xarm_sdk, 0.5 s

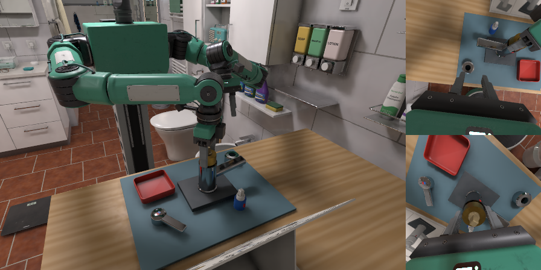R 700 47 143, 0 0 -100, -65 76 0, 57. L 580 195 201, 38 -4 -92, -11 -99 0, 40. Base. Camera 1172 -239 531, -76 43 -49, 49 87 1
right.set_servo_cartesian([699.6, 47.0, 142.8, -180.0, -0.1, -139.4])
right.set_gripper_position(437)
left.set_servo_cartesian([579.6, 195.4, 201.1, -179.8, -22.6, -6.6])
left.set_gripper_position(310)
base.move(0.0, 0.0, 0.0)

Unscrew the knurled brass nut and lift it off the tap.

right.set_servo_cartesian([699.2, 47.1, 142.6, -179.9, -0.3, -168.5])
left.set_servo_cartesian([579.3, 195.6, 201.2, -179.8, -22.7, -6.6])
base.move(-0.1, 0.0, 0.0)
